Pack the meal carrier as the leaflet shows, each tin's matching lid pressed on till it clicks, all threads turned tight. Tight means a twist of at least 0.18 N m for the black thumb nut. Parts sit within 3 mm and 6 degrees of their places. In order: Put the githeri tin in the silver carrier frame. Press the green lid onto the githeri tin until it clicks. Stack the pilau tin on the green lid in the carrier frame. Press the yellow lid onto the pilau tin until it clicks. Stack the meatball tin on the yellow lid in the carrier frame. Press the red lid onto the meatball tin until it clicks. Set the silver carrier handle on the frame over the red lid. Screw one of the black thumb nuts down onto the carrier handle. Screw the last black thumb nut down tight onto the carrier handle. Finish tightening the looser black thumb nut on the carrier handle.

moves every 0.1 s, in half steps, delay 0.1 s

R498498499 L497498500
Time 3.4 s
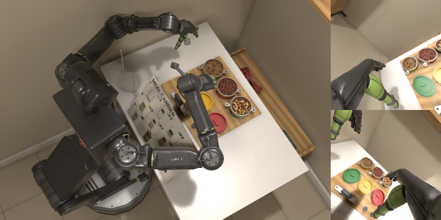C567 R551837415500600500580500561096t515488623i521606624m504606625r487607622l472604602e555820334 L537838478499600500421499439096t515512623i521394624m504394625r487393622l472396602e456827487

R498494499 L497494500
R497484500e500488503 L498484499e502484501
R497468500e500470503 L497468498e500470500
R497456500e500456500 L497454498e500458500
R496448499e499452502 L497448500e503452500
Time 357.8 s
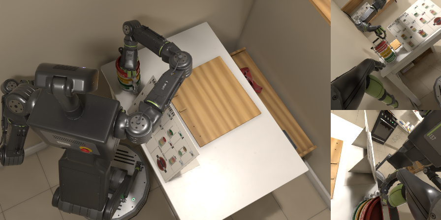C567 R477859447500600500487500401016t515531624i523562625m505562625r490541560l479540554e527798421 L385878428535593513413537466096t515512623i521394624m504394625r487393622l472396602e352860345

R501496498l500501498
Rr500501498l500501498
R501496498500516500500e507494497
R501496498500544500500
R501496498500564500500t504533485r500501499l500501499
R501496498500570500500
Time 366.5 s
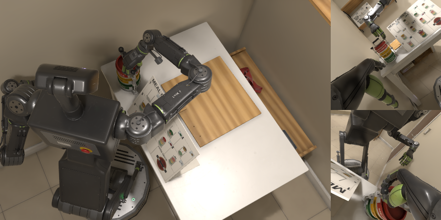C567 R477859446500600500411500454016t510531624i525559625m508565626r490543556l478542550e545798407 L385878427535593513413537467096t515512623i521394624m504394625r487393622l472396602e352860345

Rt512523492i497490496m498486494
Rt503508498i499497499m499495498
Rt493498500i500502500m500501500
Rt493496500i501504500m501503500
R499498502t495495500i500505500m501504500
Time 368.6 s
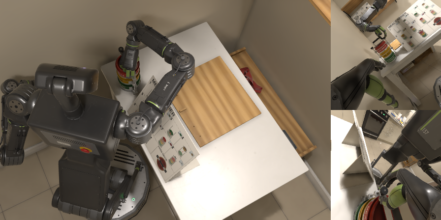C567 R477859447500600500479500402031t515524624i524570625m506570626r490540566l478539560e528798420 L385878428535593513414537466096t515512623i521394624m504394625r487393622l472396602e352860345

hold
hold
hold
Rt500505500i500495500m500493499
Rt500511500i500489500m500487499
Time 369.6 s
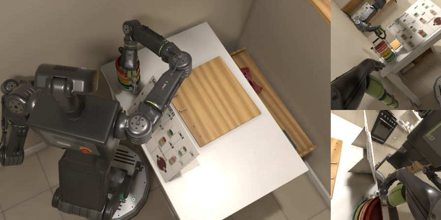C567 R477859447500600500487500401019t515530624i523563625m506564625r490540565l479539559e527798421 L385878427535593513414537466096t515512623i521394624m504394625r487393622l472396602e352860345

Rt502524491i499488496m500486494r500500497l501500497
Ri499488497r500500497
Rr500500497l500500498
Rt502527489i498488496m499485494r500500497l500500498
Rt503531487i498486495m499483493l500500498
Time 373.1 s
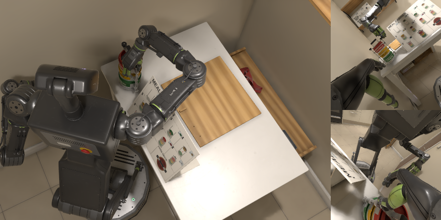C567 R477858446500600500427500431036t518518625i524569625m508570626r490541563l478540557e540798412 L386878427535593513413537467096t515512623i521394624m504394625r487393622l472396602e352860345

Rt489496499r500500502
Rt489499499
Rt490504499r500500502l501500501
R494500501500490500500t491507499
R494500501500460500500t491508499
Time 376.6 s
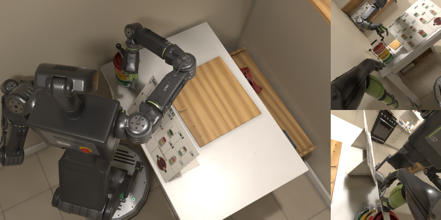C567 R479859443500600500486500401031t512524624i524570625m507570626r490541566l478539560e531797419 L385878427535593513414537466096t515512623i521394624m504394625r487393622l472396602e352860345

R505498489t502500500
R504498491
R504498491
R503496492
R503488495
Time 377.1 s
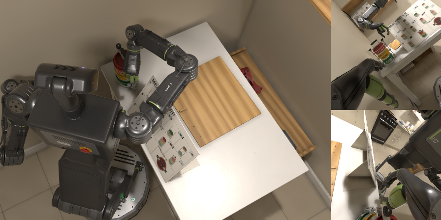C567 R480859441500600500486500401031t514524624i524570625m507570626r490541566l478539560e533797418 L385878427535593513414537466096t515512623i521394624m504394625r487393622l472396602e352860345

R502478497
R502468497
R500462497
R501458498e501474498
R501460498e501474498
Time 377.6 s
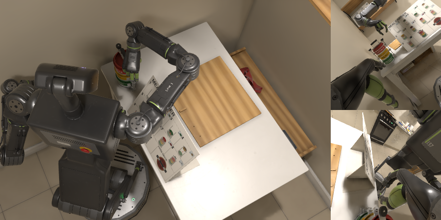C567 R480852440500600500486500401031t514524624i524570625m507570626r490541566l478539560e534795417 L385878427535593513414537466096t515512623i521394624m504394625r487393622l472396602e352860345

R501464498e501482498
R500472497e501488498
Re501492498
hold
hold
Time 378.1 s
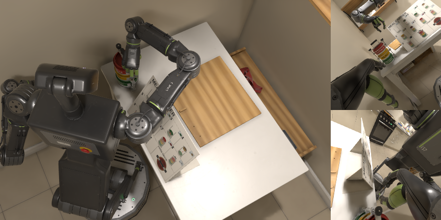C567 R480845440500600500486500401031t514524624i524570625m507570626r490541566l478539560e534790417 L385878427535593513414537466096t515512623i521394624m504394625r487393622l472396602e352860345

R495498507500498500500
R489498519
R476498537500498500500
R470500550498496499500
R473512545
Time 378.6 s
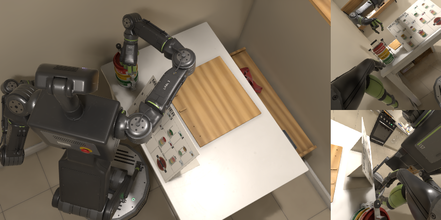C567 R477845446500600500488500401031t514524624i524570625m507570626r490541566l478539560e529790420 L385878427535593513413537467096t515512623i521394624m504394625r487393622l472396602e352860345

R482524529
R493524510
R500516500
R502508497
hold
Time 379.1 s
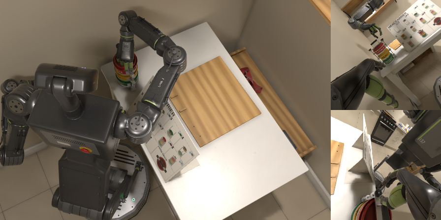C567 R474850452501600499489499401031t514524624i524570625m507570626r490541566l478539560e521794424 L385878427535593513414537467096t515512623i521394624m504394625r487393622l472396602e352860345

R501498498
hold
R501500498
R502508497
R504520498e499506502
R504530498e501506498
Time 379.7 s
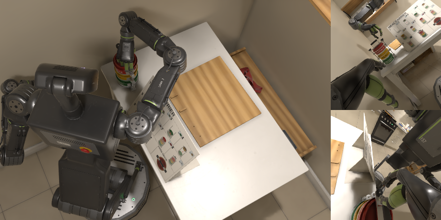C567 R474852452501600499489499401031t514524624i524570625m507570626r490541566l478539560e521794424 L385878428535593513414537466096t515512623i521394624m504394625r487393622l472396602e352860345

R501534498e497516500
R500526497e497516500
R500516497
hold
hold
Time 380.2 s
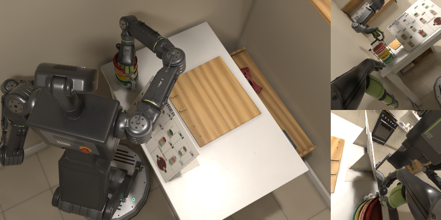C567 R474859452501600499489499401031t514524624i524570625m507570626r490541566l478539560e521797424 L385878428535593513414537467096t515512623i521394624m504394625r487393622l472396602e352859345

hold
hold
hold
R501498498502500501500t501511500i500489500m500487500
hold
Rt500510500i500490500m500494499
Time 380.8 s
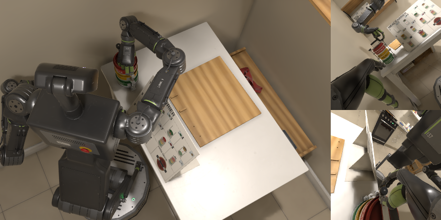C567 R474859452501600499489500401027t515526624i524568625m507568626r490541566l478539560e521798424 L385878427535593513414537466096t515512623i521394624m504394625r487393622l472396602e352860345

Rt501506498i499497499m499495497
Rt502521492i498491496m499489494r500500497l501501498
Rt504533486i497485494m499483492
Rt505536484i497483493m499481491r500500497l501500497
R501498496t505536484i496482493m498480491r500500497l501500497
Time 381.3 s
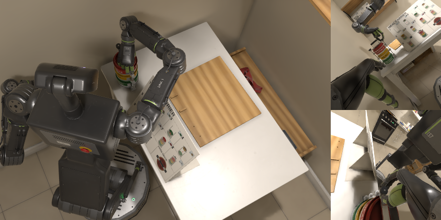C567 R474859452500600500489500401017t514530624i525562625m507563626r490541564l479540558e521798424 L385878428535593513414537466096t515512623i521394624m504394625r487393622l472396602e352860345

Ri496482493
Rt506536483r500500497l500500498
R501498496500506500500m502483492r500500497l500500498
R501498498500532500500
R502498497500556500500t504536483i497481493r500501497l500501498
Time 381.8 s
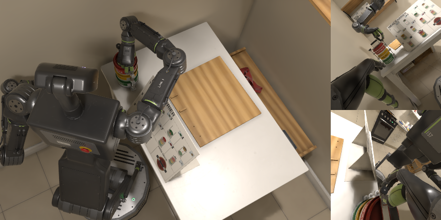C567 R474859452501600500485500401016t515530624i524563625m505561625r490540560l479539554e521798424 L385878428535593513414537466096t515512623i521394624m504394625r487393622l472396602e352859345

R507498497500546500500
Rt504534485i497482493m497484492r500501498l500501498
Rt506533486i498484494r500501498
R501498498t507531487m498484492l500501499
R500498497500504500500t507524491i498488495m500488494l500501499
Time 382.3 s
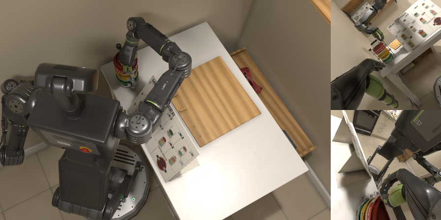C567 R474859452500600499461500408016t512530624i524562625m505561626r490542557l478541552e526799421 L385878427535593513414537466096t515512623i521394624m504394625r487393622l472396602e352859345

R500498497500520500500t507523492i498488496m501488495r500501499e512494494
R501498498502534501500t506526490i497487495m500487494 Le496506502
R502498497502526501500t506532487i497484494m500485493
Rt506534485i496482493m499483492
R501498498500502500500t508536484m499482491
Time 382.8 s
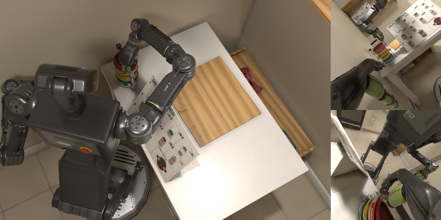C567 R474859452500600500446500416017t513530624i524562625m506562626r490543556l478542551e530799419 L385878427535593513414537466096t515512623i521394624m504394625r487393622l472396602e352860345

Ri497482493
R501498498500504500500
R501498498500520500500
R501496498500534500500e523496485
R502496497500526500500
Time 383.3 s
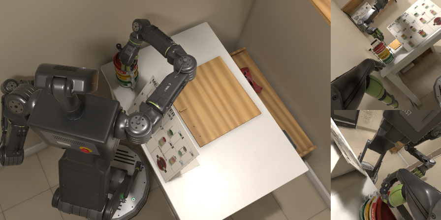C567 R474859452500600499437500422016t512531624i525562625m505561625r490543556l478542551e531799418 L385878428535593513414537467096t515512623i521394624m504394625r487393622l472396602e352860345

hold
R500498497t510534485
hold
R500498497500504500500t510533486i496484494m501483492
R500498497500524500500
R500498497500540500500
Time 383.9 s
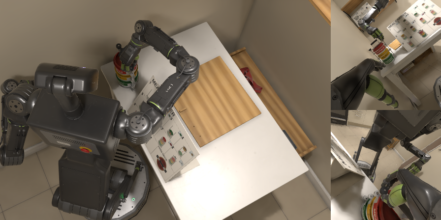C567 R474859452500600499431500428016t512530624i525561625m505562626r490543556l478542551e534799417 L385878427535593513414537466096t515512623i521394624m504394625r487393622l472396602e352859345

R501496498500532500500t511532486m498483492
hold
Rt514531487i496486494
Rt515530488m499483492
R500498500503506500500
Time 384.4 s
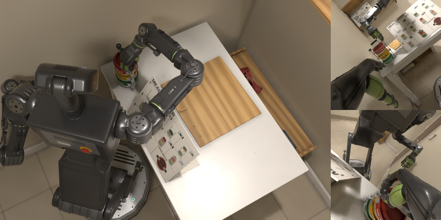C567 R474859452500600499418499442016t509531624i524560625m506563626r490543556l478542551e538799413 L385878427535593513413537466096t515512623i521394624m504394625r487393622l472396602e352859345

R500498500503526500500t516531487e518492486
R500496500500546500500 Le499506502
R500498500500536500500e526490477
R502498501500516500500t518531487m497481491
Rt520532486m497480491
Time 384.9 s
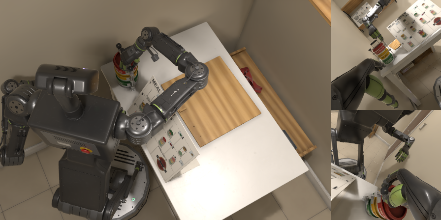C567 R474859451500600499408500461016t507531623i524560625m508564626r490543556l478542551e542798410 L386878427535593513414537466096t515512623i521394624m504394625r487393622l472396602e352860345

hold
Rt515525491i498489496m500484493
Rt506509498i499496499m501495498
Rt500499500i500501500m501501500
Rt500496500i499503500m499503500
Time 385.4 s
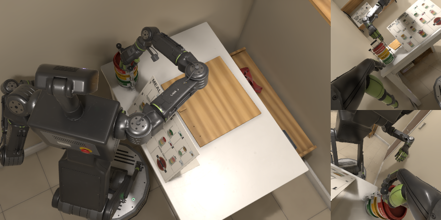C567 R474859452500600499408500462017t507531623i524561625m507565626r490543556l478542551e542798410 L385878427535593513413537467096t515512623i521394624m504394625r487393622l472396602e352860345

R502498501t501494500i500505500m499504500
Rt505492501i500509500m499506499r500500503l500498504
Rt506495501i499509500m500504499r500499504l500499503
Rt506498501i499506500m500501499r500498507l501498506
Ri499500500r500499504
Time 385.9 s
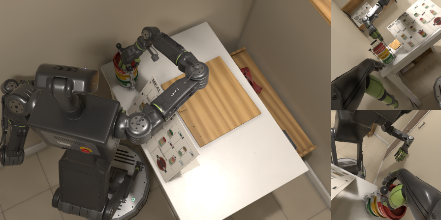C567 R474859452500600499407500463033t512523624i524571625m506572626r490542559l478540554e543798409 L385878428535593513414537466096t515512623i521394624m504394625r487393622l472396602e352860345

Ri500498500r499500504l500500503
Rt501500500m500499500r500500502l500500502
Rt501500500r500500502l500500502
R501498498500494500500r500500502
R501498498500460500500r500500502
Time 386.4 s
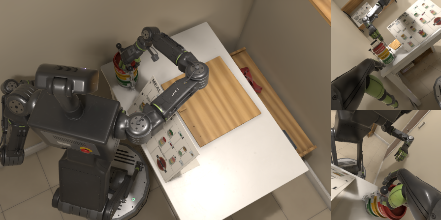C567 R474859452500600499407500462032t514523624i524570625m506570625r490541564l478539559e543798409 L385878427535593513414537466096t515512623i521394624m504394625r487393622l472396602e352860345

R500498497502424501500r500499501
R498498499502406501500r500499501e429504555
R497498500500402500500 Le500498500
R498500499501402498500e425490547
R500502497501408498500
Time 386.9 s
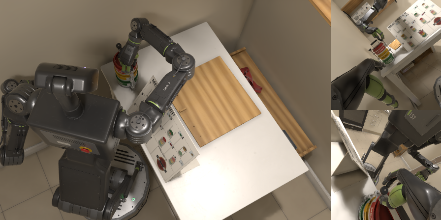C567 R474859452500600499456499410032t515524624i524570625m506570625r490540566l478539559e530799419 L385878428535593513414537466096t515512623i521394624m504394625r487393622l472396602e352859345

R501494498500442500500
R501500498500478500500
R504498498
hold
R501498498t500506500i500495500m500494500
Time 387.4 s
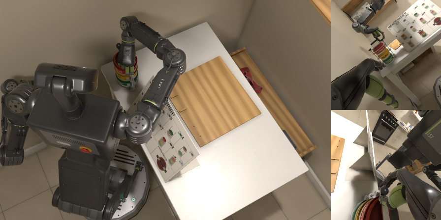C567 R474859452500600500490500401032t515524624i524570625m506570625r490540566l478539559e521798424 L385878427535593513414537466096t515512623i521394624m504394625r487393622l472396602e352859345

Rt500512500i500489500m500488500
R498498496t500512500i500489500
Rt501502499i500501499m500499498
Rt502515494i499498498m499494495r500500498l501500499
Rt503528487i498492495m499488492r500500497l501500497
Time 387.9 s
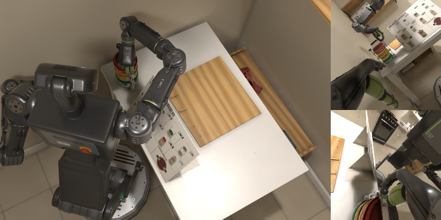C567 R474859452500600500489500401021t515529625i524564625m506565626r490540566l478539559e521798424 L385878427535593513414537467096t515512623i521394624m504394625r487393622l472396602e352859345

Rt502524490i498491497m499488495
Rt502523492i498489497m500486495r500500497
Rt501522492r500500497l501500498
Rt502526490i499488496m500485494l501501498
Rt501524491i499490497m500488495r500500497l500500498
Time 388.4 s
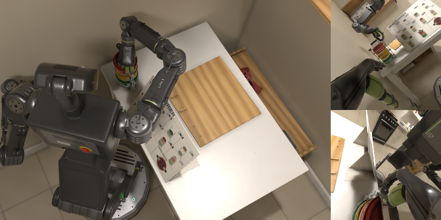C567 R474859452500600500489500401017t516531624i523562624m506564625r490540562l479539555e521798424 L385878427535593513414537467096t515512623i521394624m504394625r487393622l472396602e352859345

Rt502526490m499487495l500500498
Rt501524491i498491497r500501497l500500498
Rm499488495l500501498
Rt502527489i498489496m500486494r500501498
R500496497500506500500l500501499
R500496497500530500500t502530487i498487495m500484493r499501499l500501499
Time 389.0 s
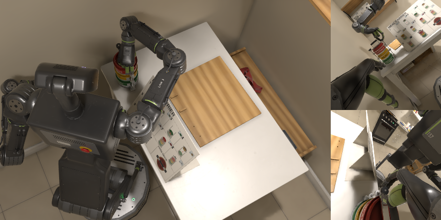C567 R474859452500600500489500401017t515531624i523562624m506564625r490541558l479541552e521798424 L385878428535593513414537466096t515512623i521394624m504394625r487393622l472396602e352859345

R502496497500554500500t503534484i498486494m500483492e533502484
R502496497500542500500t502527489i498489496m500486494r500501499l500501499 Le498508503
Rt505527490i498490497r500501499
R500496497t507528489i498490497m498483493
Rt509532486i498488496m498482492r500501499
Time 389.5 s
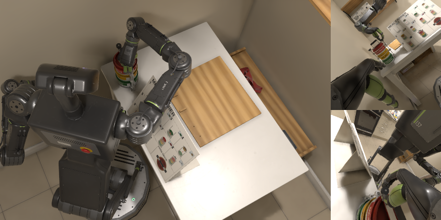C567 R474859452500600499463500407017t511531623i524561624m507565625r490542556l478542551e526799422 L386878427535593513413537466096t515512623i521394624m504394625r487393622l472396602e352860345

R500498497500504500500t509533485i498487495m499481492
R500496497500516500500e513494492
R500496497500528500500 Le500500500
R500496497500522500500
Rt511533485m498480491
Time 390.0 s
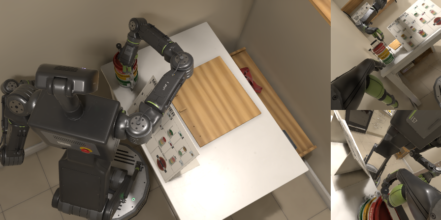C567 R474859452500600499451499413016t509532623i524560624m508566626r490543556l478542551e528798420 L385878427535593513413537467096t515512623i521394624m504394625r487393622l472396602e352861345

hold
R501496498t513533484
Rt510526490i498491496m498484493
Rt504509498i499497499m499494498
Rt500499500i500501500m500501500
Rt500497500i500503500m500503500
Rt500495500i500505500m500505500
Rt503489500i500512500m499508499r500500503l500498504
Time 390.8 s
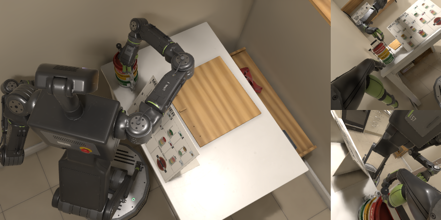C567 R474859452500600499450499413020t509530623i525562624m508568626r490543556l478542551e529798420 L385878427535593513414537466096t515512623i521394624m504394625r487393622l472396602e352860345

Rt505491501i499512501m499506499r500499503l500499503
Ri499507501m499502500r500498507l501498506
Rt503499501i499501501m499499500r500499503l500500503
Rl500500503
Rr500500502l500500502
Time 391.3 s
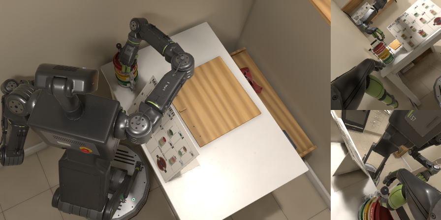C567 R474859452500600499450499414039t514520624i524574625m507574626r490541562l478540556e529798420 L385878428535593513414537466096t515512623i521394624m504394625r487393622l472396602e352860345

Rt501500500
hold
R500492497r500500502l501500501
R500484497r500500502
R501470498
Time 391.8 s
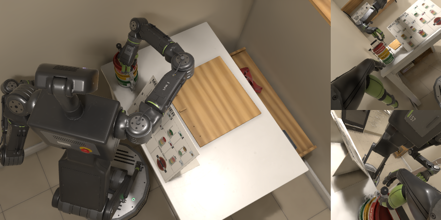C567 R474858452500600499450499413038t515520625i524573625m507574625r490541564l479540558e529798420 L385878428535593513414537466096t515512623i521394624m504394625r487393622l472396602e352860345

R502460497r500499501l500499501
R501450496r500499501
R500446497
R501452498
R501464498
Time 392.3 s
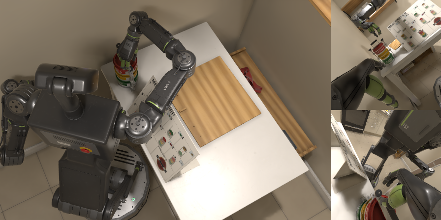C567 R474847452500600499450500414038t515520625i524573625m507574625r490540566l479539560e530793419 L385878427535593513414537466096t515512623i521394624m504394625r487393622l472396602e352860345

R500482497
hold
hold
hold
R497498508500504500500t500504500i500498500m500498500
R489498522500512500500t501512498i500494499m500494499r500501498l500500498e483492510
